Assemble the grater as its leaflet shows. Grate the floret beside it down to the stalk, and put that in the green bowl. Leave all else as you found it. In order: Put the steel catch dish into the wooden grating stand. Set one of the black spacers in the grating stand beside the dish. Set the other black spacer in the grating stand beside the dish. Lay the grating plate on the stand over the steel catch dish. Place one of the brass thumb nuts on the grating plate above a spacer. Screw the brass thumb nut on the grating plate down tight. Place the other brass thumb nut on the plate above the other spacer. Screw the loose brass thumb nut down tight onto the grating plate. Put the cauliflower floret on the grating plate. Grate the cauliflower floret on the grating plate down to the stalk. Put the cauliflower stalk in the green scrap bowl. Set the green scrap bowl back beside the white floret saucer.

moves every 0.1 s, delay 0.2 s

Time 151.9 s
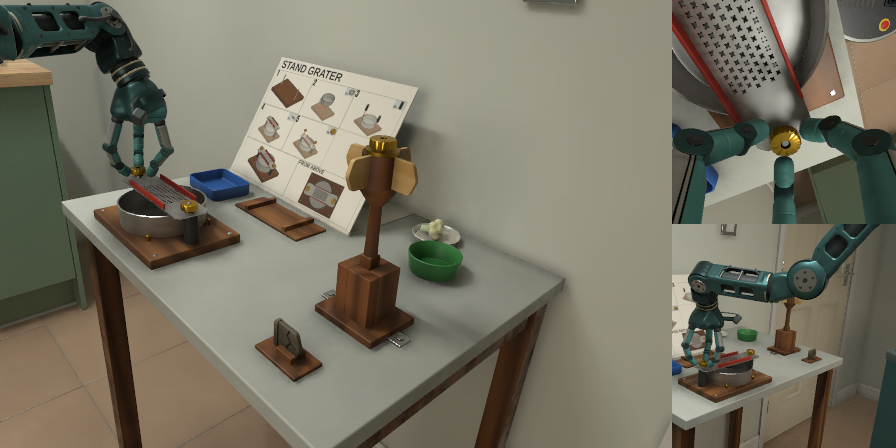C525 R415584467490599501402489516029t500478652i520511652m479512652e380516408

Rt500505500i497498500m503498500
Rt500499500i499499500m504498500
Rt500502499i498499499m502499499
Rt500507497i492496497m507496497
Rt500511495i488493494m511494494
R500500500500502500500t500508497i491494496m508495496
R499500500500513500500
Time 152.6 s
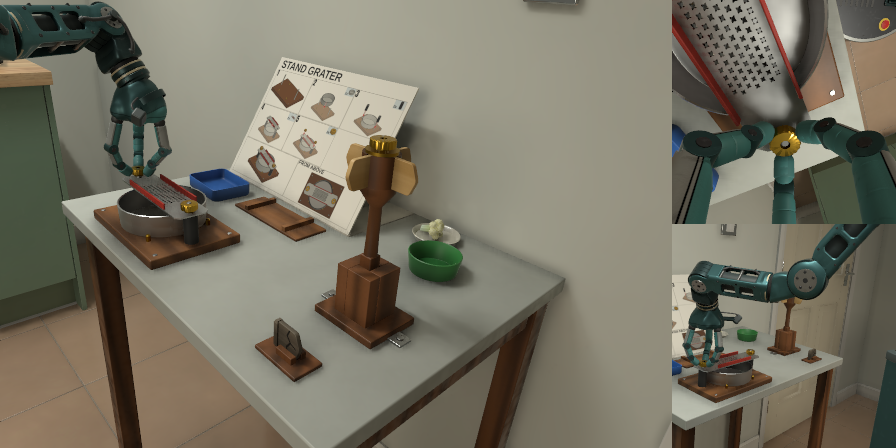C525 R415584467490599501402489517022t500482652i517510652m483510652e380516408

R499500500500527500500t500507497i491495496m508495496
R499500500500542500500
R499500500500551500500
R499500500500556500500t500509496i489493495m510494495
R499499501500557500500t500510495i488493493m511493494
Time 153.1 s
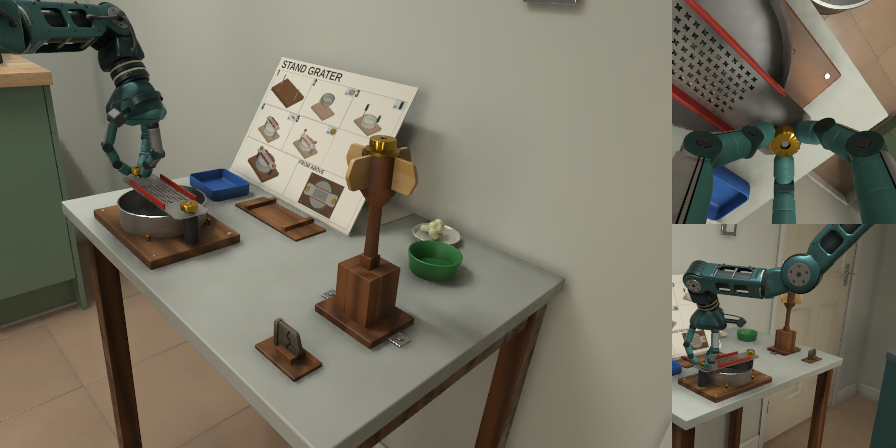C525 R415584467491599506418489556022t500482652i517510652m483510652e382514412

R500499501500557500500t500511495i487492493m512493494
R500499501500557500500
R500499502500557500500
R501499502501557501500
R501499502501557501500
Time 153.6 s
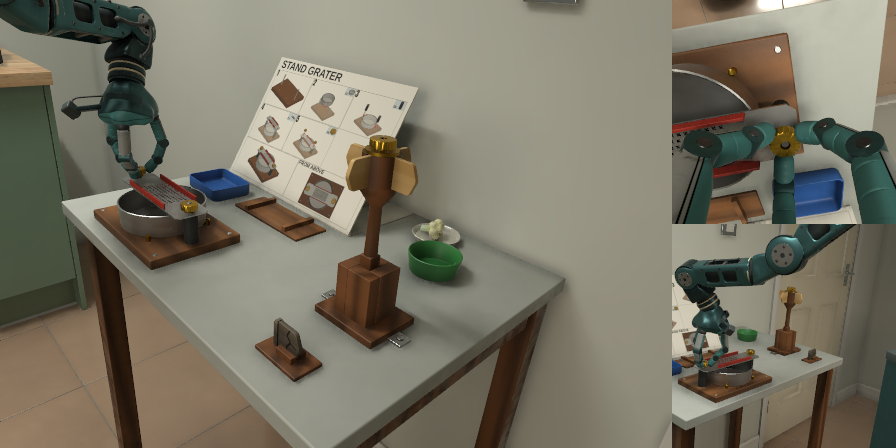C525 R414584467501599510502490599021t500483652i517510652m483510652e388504421

R502499502501558500500
R502499502500558500500
R502499502501557500500
R503499501501557500500
R503499501501558500500
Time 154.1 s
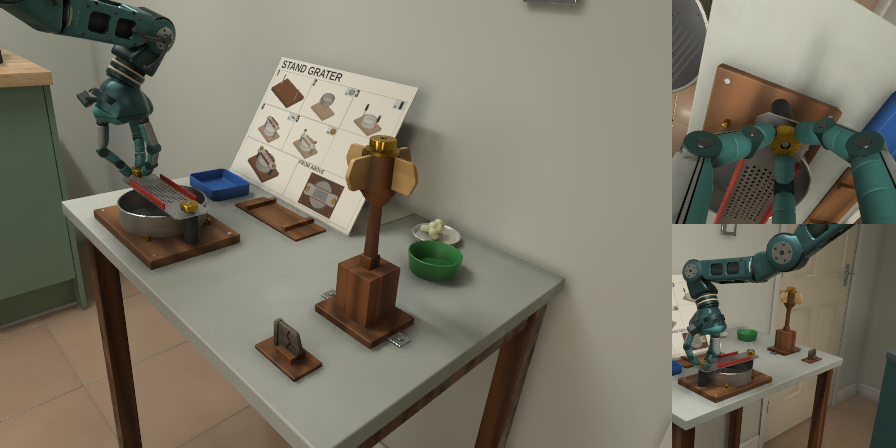C525 R414584467509599504585490552021t500483652i517510652m483510652e393503420

R503499501501558500500
R503499500501558499500
R503499500501557499500
R503499499501558499500
R503499499501558499500
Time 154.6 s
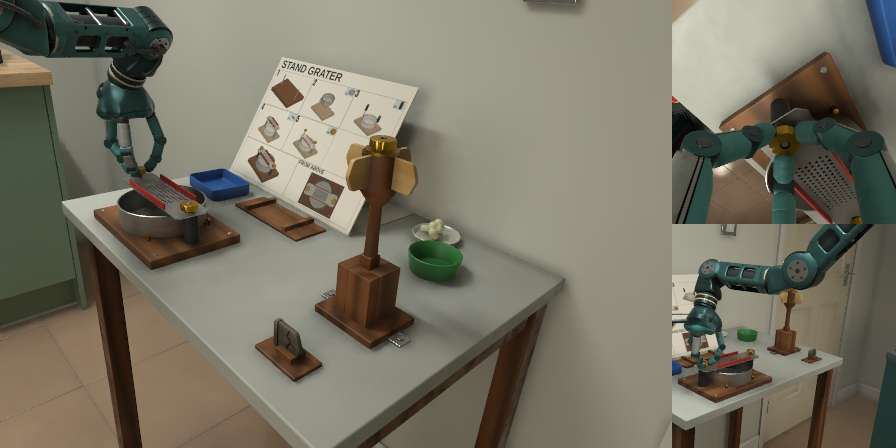C525 R414584467509599494590489457021t500482652i517510652m483510652e391513409

R503499498501558499500
R503499498501557499500i488492494
R502499498501555499500
R502499498501544499500
R501499498500530499500i488492494
